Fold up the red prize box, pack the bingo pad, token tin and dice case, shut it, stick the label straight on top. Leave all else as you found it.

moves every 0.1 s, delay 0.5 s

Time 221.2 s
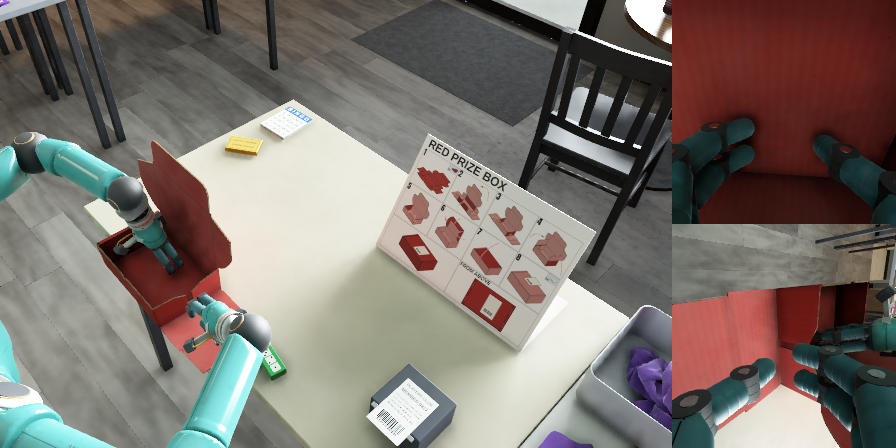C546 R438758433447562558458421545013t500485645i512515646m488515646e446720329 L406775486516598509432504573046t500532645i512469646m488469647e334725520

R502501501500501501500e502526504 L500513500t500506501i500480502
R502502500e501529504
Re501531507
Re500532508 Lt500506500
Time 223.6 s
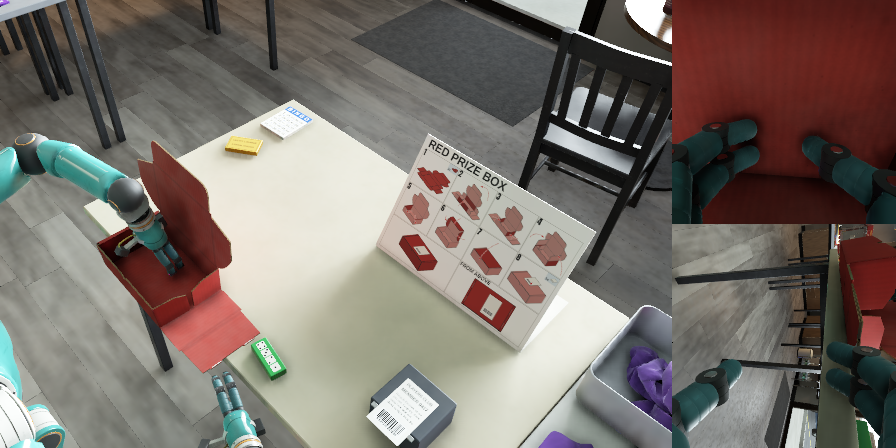C546 R447796413459526587489404524065t500458646i512541647m488541647e411791319 L407776485516598508432505573034t500523643i512471645m488473646e334725520

R498456509488494494500e542462501 Lt500508502
R496457514487493493500
R491459519487492493500i500502500
R487463525488492493500
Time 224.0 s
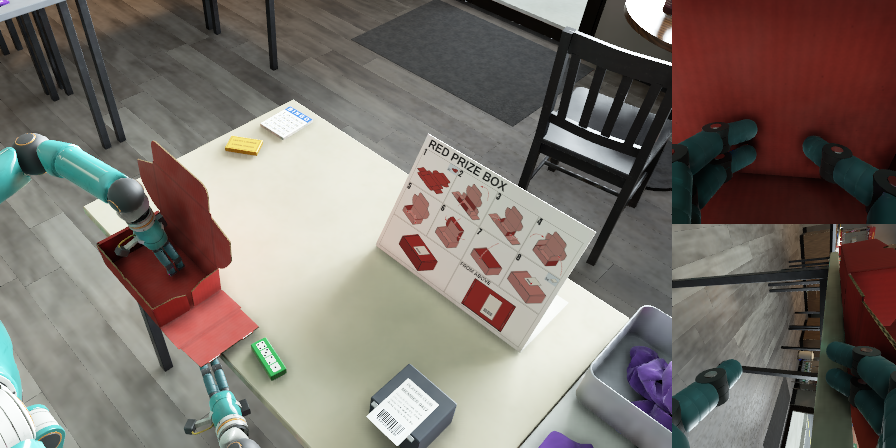C546 R440791421458529586488404526065t500458646i512541647m488541647e412791321 L407776485516598508432505573035t500523643i512472644m488470647e334725520

R484469528488491492500
R483475530487490491500i500503500
R482481529487490490500
R480487529488493490500
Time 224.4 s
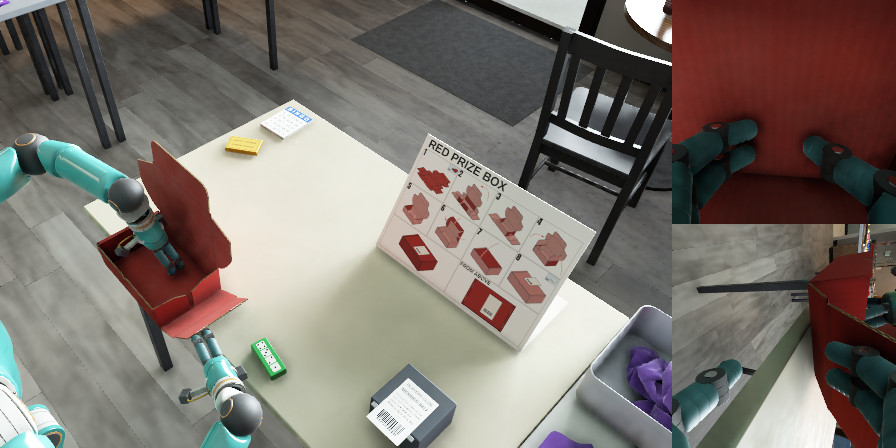C546 R439776424455544578478410538065t500458646i512540647m488541647e429776322 L407776485516598508432505573036t500523643i512472644m488470647e334725520

R478494529489496490500i500503500
R478500527490498491500i500503500
R480506524491499492500e507487538
R483514521492500492500e504491532
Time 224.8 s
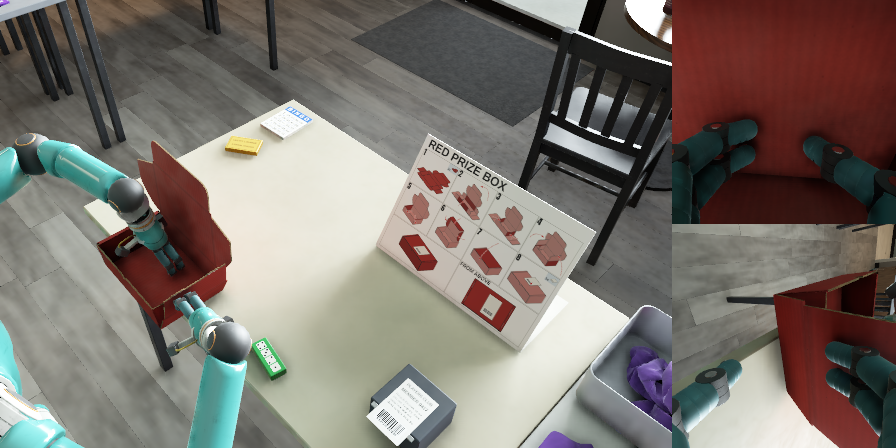C546 R432761435453565559459424551065t500458646i512540647m488541647e445758337 L407776485516598509432505573036t500524643i512472644m488470647e334725520

R487520517492500492500i500504501
R492520510493500494500
R497515505495500496500i500499500m500502501
R499508502497500498500
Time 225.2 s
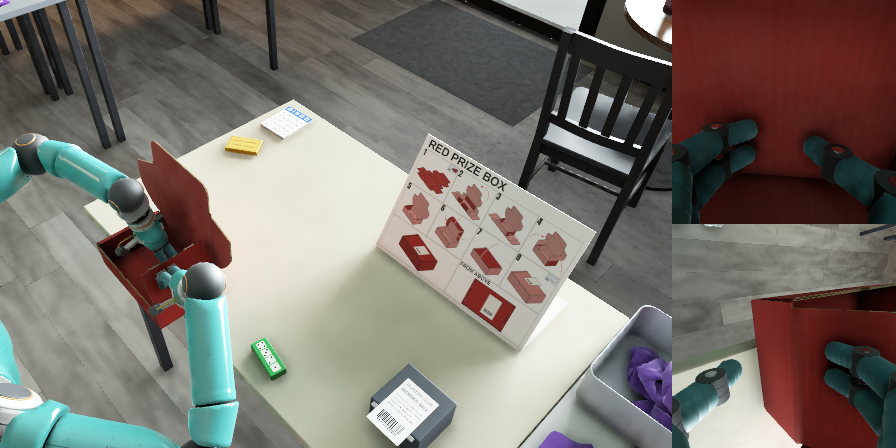C546 R423758445460581543445441559064t500458646i512539646m488539646e453748357 L407776485516598509432505573036t500524643i512472644m488470647e334725520

Ri500498500
Ri500498500
R501502501i500498500m500499500
R501503502499500499500t500505500i500500499m500501500
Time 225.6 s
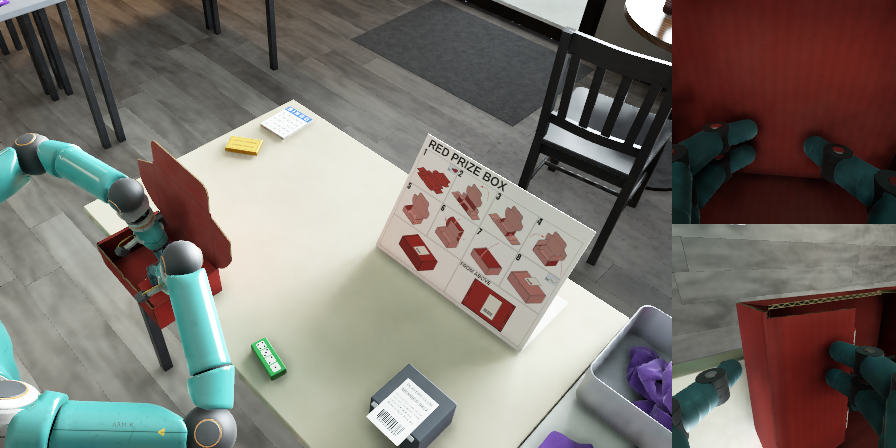C546 R417764451468588534439453564066t500458646i512543647m488541646e454746368 L407776485516598508432505573036t500524643i512472644m488470647e334725520

R500505503495500496500i500501500
R499507504493500493500t500505500i500501500
R499507504492500493500t500505500
R499505503493500494500t500505500 L497513503
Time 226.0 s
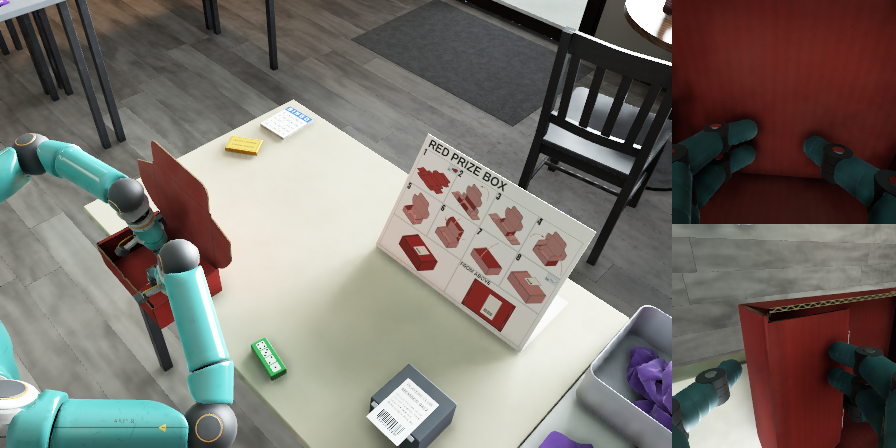C546 R417766452471590531438457566067t500458646i512543647m488542647e454746370 L407776485516598508432505573036t500524643i512472644m488470647e334725520

R500504503493501494500t500505500
R500505502492501492500t500505500e499485517
R500506502490500491500t500506500e500478516
R500506501490500491500t500506500e499477517
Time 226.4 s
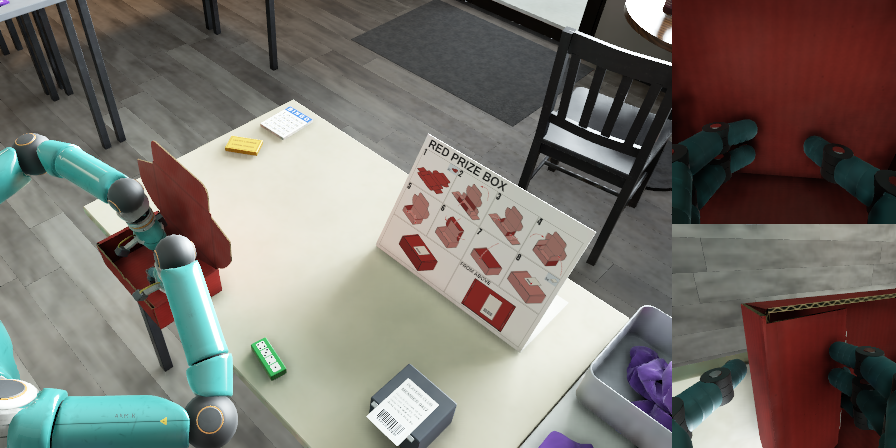C546 R417768452476593526436464568063t500463646i512543646m488543647e453745374 L407776485516598508432505573036t500524643i512472644m488470647e334725520

R500506501490500491500t500506500e498479517
R501506501491500492500t500506498i500494500m500495499e497480516
R501506500494500495500t500504498e498487509
R502507499t500504499i500492500m500493500e500493500
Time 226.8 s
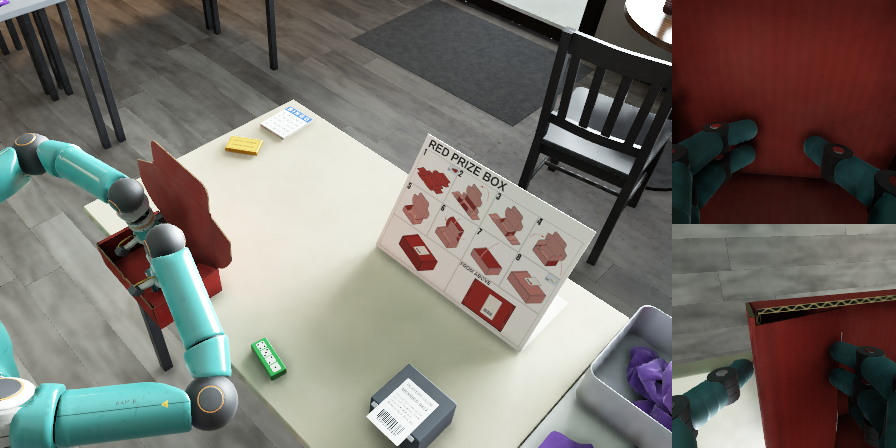C546 R417770453485598516434478572058t500468646i512543646m488543647e453741381 L407776485516598509432505573036t500524643i512472644m488470647e334725520

R502507499t500504499m500494500e501498496
R502506499e501502496
R503505499t500504500i500496500m500496500
R503503499t500504500i500496500
